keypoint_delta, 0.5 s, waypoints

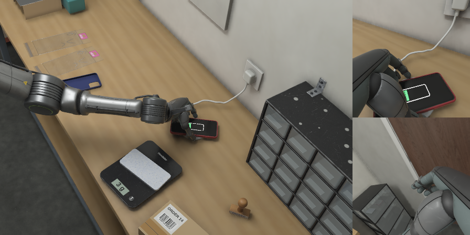R -269 901 -129, 69 45 57, 67 -9 -74, 114, tips 18 -13 147, 25 124 148, 5 125 149, -15 125 145, -33 123 122. L 132 1097 948, 53 85 -5, -9 0 -100, 59, tips 17 -3 148, 18 -108 149, 8 -53 81, -12 -49 72, -26 -47 64. Camera 1123, 5 74 67, 100 -7 0

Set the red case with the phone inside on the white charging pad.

R500500500500500500500499500 L486441500500500496501499508t501504500i500495500m500501507r500501506l501501506
